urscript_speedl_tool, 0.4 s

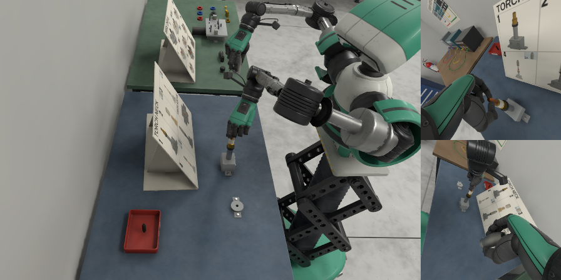R 165 708 1161, -1 100 -1, -56 -1 -83, 21, tips 15 29 124, 23 65 125, 6 65 125, -10 43 56, -22 42 51. L 149 807 868, 0 100 0, 46 0 89, 0, tips 17 -35 106, 19 -57 108, 6 -44 66, -9 -40 59, -21 -40 53. Base. Camera 973, 6 69 72, 100 -8 0

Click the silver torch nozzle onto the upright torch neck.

speedl(in_tool([0.000, 0.000, 0.000, 0.00, 0.00, 0.00]), a=5) # right
rq_move(240) # right
set_thumb([0.000, 0.000, 0.000]) # right
set_index([0.000, 0.000, 0.000]) # right
set_middle([0.000, 0.000, 0.000]) # right
set_ring([0.000, 0.000, 0.000]) # right
set_little([0.000, 0.000, 0.000]) # right
speedl(in_tool([0.004, -0.003, 0.000, 0.00, 0.00, 2.16]), a=5) # left
rq_move(255) # left
set_thumb([0.000, 0.000, 0.000]) # left
set_index([0.000, 0.000, 0.000]) # left
set_middle([0.000, -0.003, -0.006]) # left
set_ring([-0.001, -0.002, -0.003]) # left
set_little([-0.001, -0.002, -0.003]) # left
set_base([0.000, 0.000, 0.000])
